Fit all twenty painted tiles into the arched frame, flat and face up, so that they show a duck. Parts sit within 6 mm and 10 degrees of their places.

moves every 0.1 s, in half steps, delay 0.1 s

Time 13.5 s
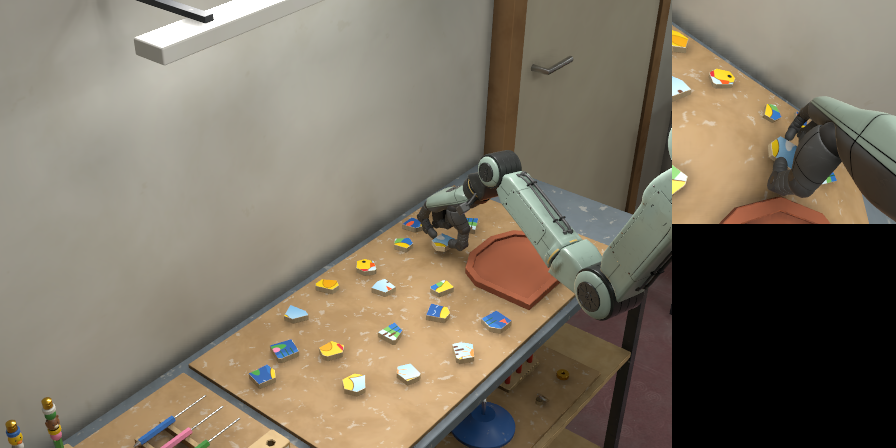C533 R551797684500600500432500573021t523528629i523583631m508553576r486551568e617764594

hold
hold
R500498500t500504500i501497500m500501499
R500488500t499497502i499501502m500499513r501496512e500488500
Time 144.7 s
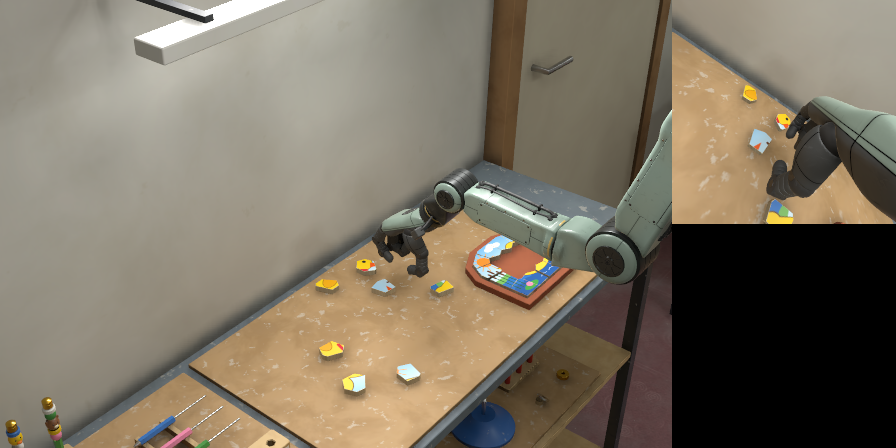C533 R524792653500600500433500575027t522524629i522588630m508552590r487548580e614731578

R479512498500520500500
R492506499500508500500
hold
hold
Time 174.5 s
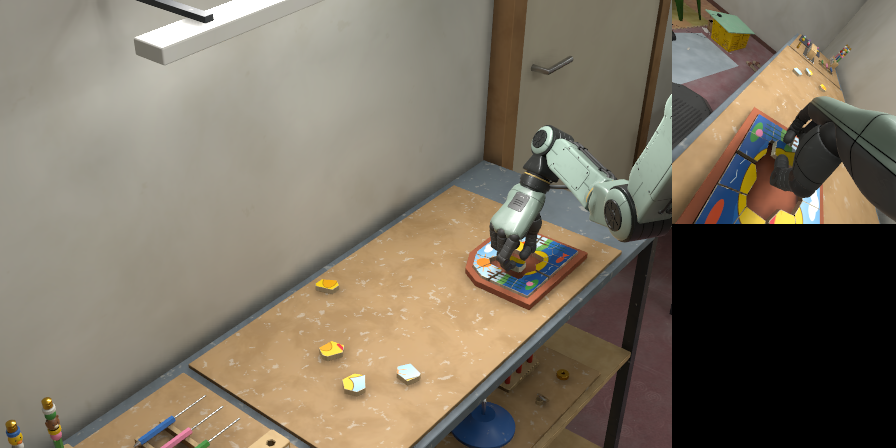C533 R587794657500600500429500430013t522533629i523577631m508554576r486552567e626726600

R498510497500504500500
R499512498500504500500
R500514500
R500514500
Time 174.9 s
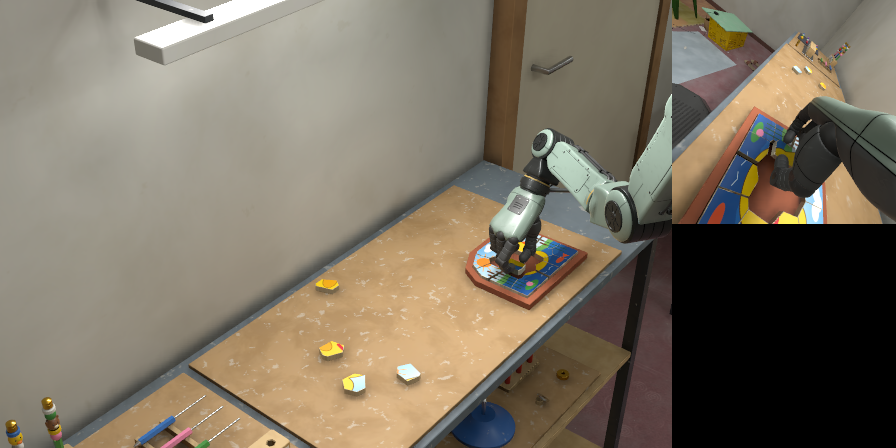C533 R586796657500600500427500431013t522533629i523577631m508554576r486552567e626727600

R498512501
R499510498
R500506493
R500502490
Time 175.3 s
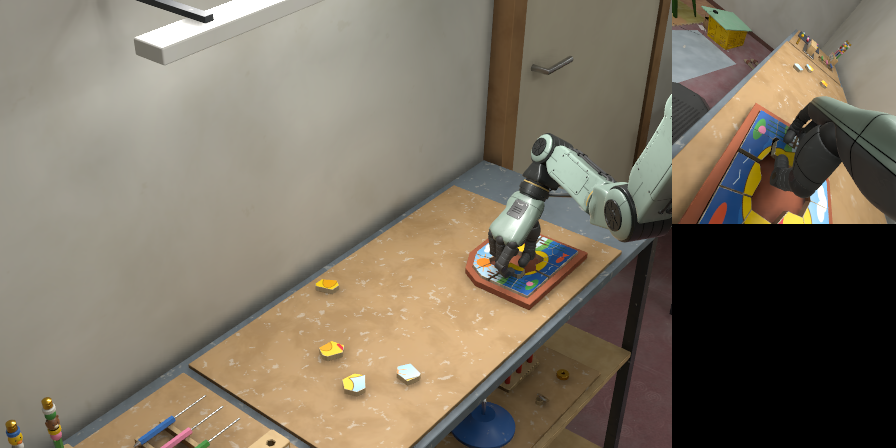C533 R586799657500600500427500431013t522533629i523577631m508554576r486552567e626726600

R500500493i501494497
Rt500502499i501497499
Rt501500500i500500501
Rt500499500i500501500
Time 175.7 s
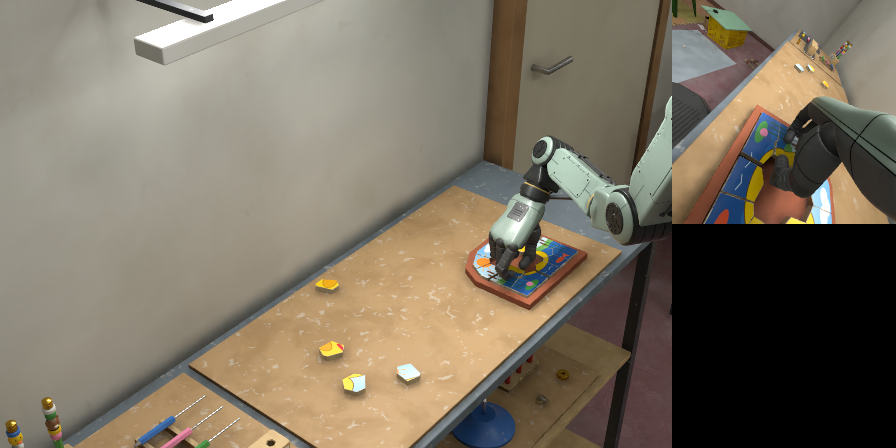C533 R586799656500600500427500431013t522533629i523577631m508554576r486552567e627727599

R502500499
Rt500498500i500502500
Rt500498500i500503500
Rt500497500i499504500
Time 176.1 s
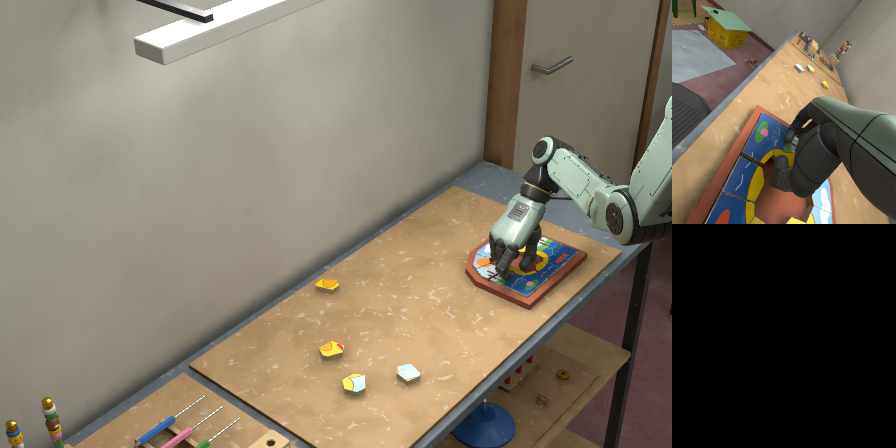C533 R586799655500600500427500431015t522532629i523577631m508554576r486552567e627727598

Rt500499500
hold
hold
Ri500501500
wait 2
R500488500
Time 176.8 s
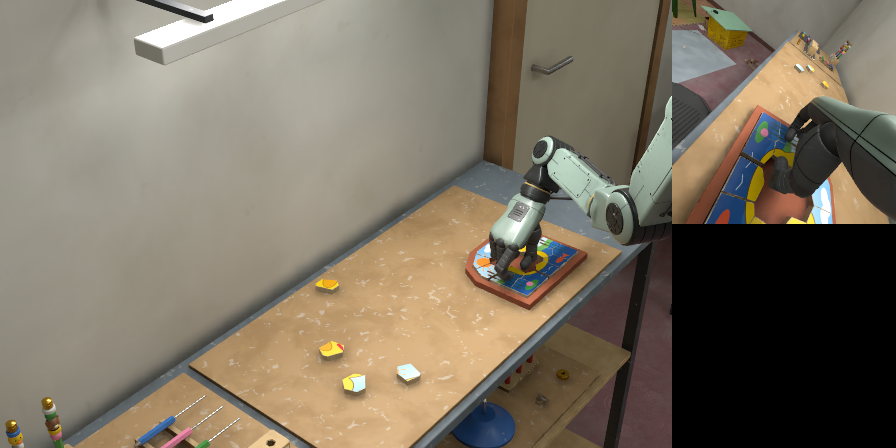C533 R586799655500600500427500431018t522530629i523582631m508554576r486552567e627727598

R498474497t500498500i500501500m500500501r500500501
R483468483500502500500t500496500i499505500m500499506r500498505
R466472463t500496499m500498509r500499506
R447478442500504500500t500498499i500503499m500498509r500499506
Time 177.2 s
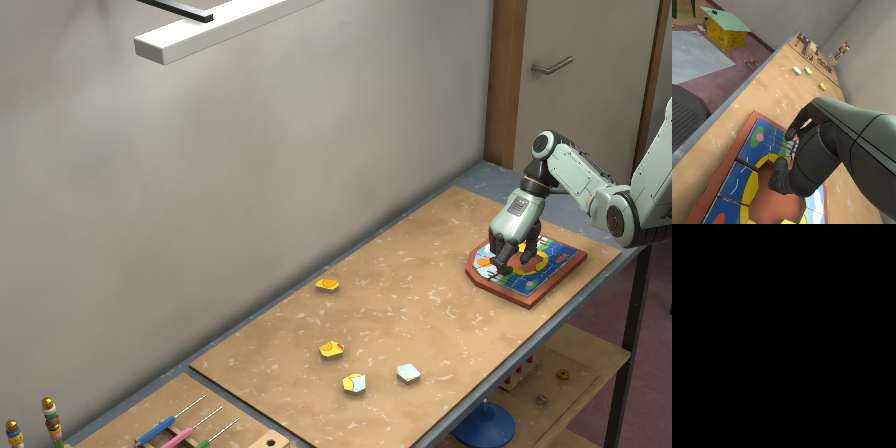C533 R585795654500600500427500432021t522529629i523583631m508553577r486551569e627728596

R433486425500506500500m500500507r500499506
R428494419500506500500m500501505r500498505
R428496419498504501500r500498505
R426498420498504501500
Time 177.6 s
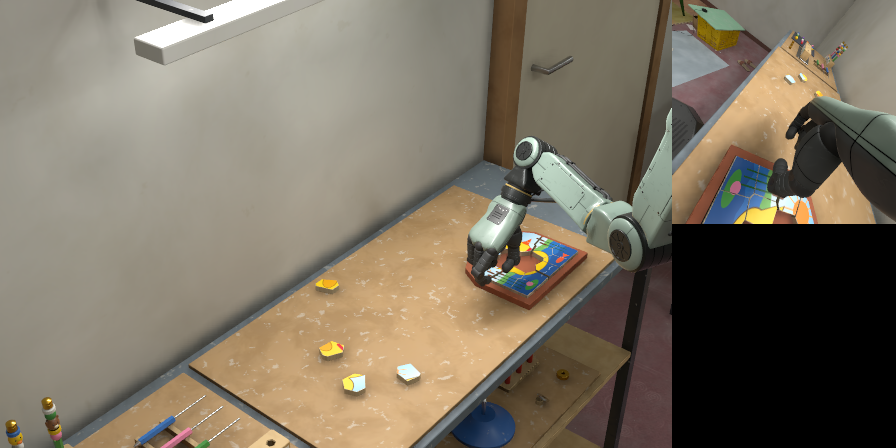C533 R571791639501600501424501435024t522527629i523586630m508552588r486549577e626732584

R426498420498506501500
R426500420500506503500
R426502420500506503500
R426502420500506503500
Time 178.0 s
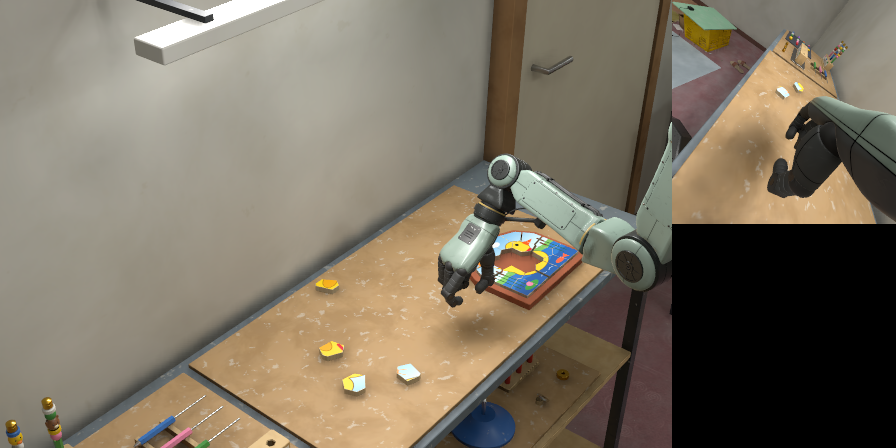C533 R555791621501600500422501438024t522527629i523586630m508553589r486548580e625734574

R426502420500506503500
R426502420
R426504420498504501500
R428508421498506501500
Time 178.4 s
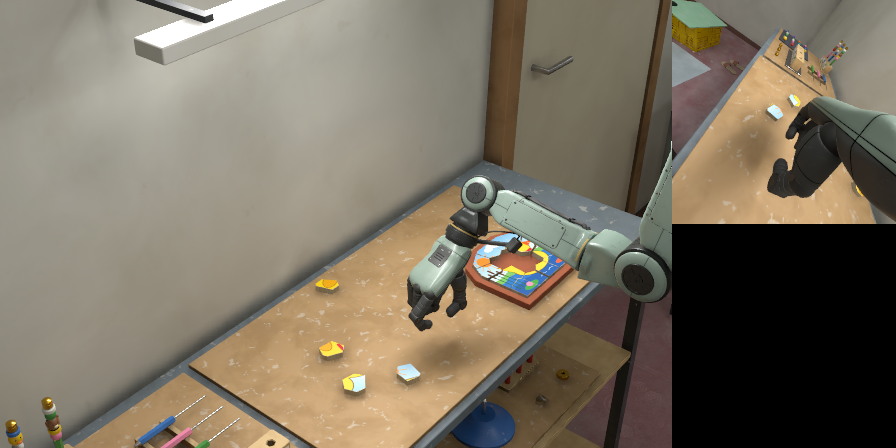C533 R539791603501600501420501440024t522527629i523586630m508553589r486548580e625734569

R433510425500506503500
R446512440500504503500
R461514459
R479510481498502504500
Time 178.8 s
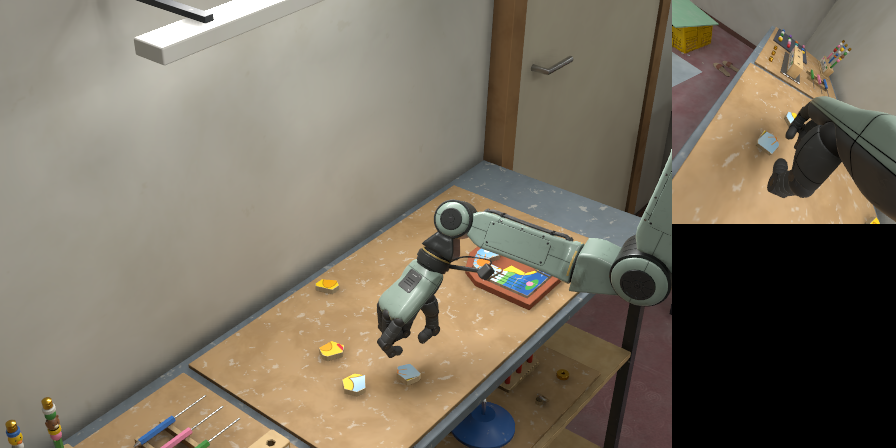C533 R524793587501600501418502443024t522527629i523586630m508553589r486548580e621734567

R494504495
hold
R501500502500500500500
hold
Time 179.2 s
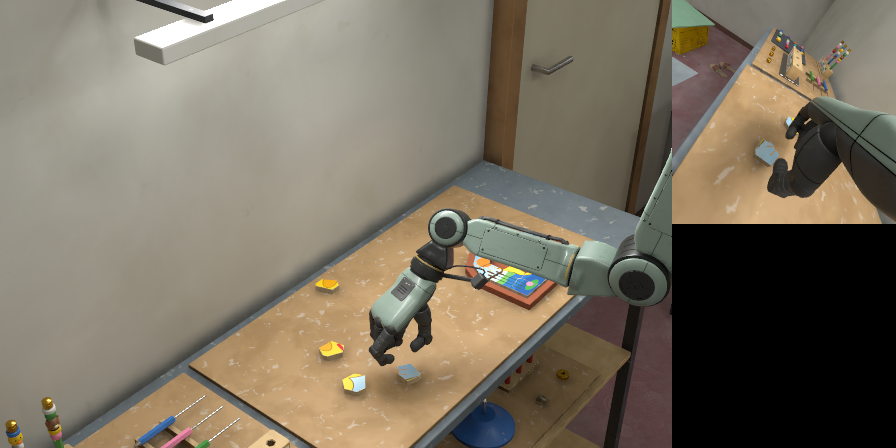C533 R522794585500600500417500444024t522527629i523586630m508553589r486548580e621734567

R502502499
R508510487
R515518477
R515524480
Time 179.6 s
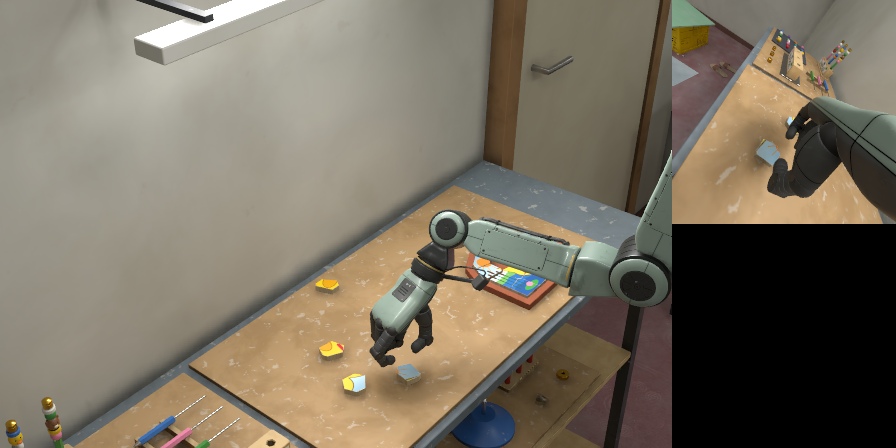C533 R522795584500600500417500444024t522527629i523586630m508553589r486548580e622734566

R509524489
R504522495
R499520498t500502500i500499500
R500512500t500505500i500495500
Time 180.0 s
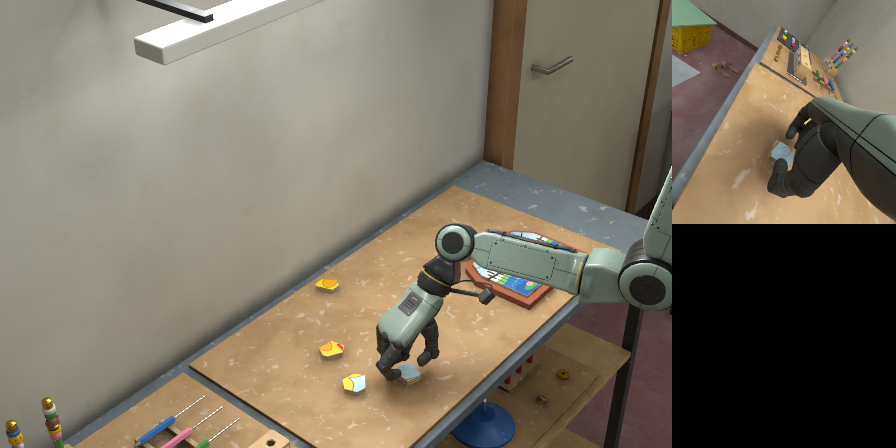C533 R525801580500600500417500444024t522527629i523586630m508553589r486548580e624735565

R500504500
R500502500i500495500
Rt500502500i500496500
Ri500496500
